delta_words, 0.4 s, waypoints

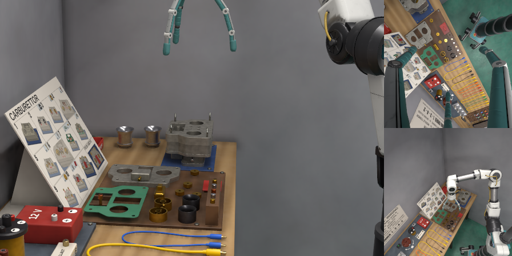R 5 235 1490, 0 100 0, 41 0 -91, 175, tips 0 -96 200, 83 48 200, -83 48 200. Base. Camera 644, 1 28 96, 100 -2 0

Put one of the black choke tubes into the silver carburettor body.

R right 1 tipaway 0 B502468548
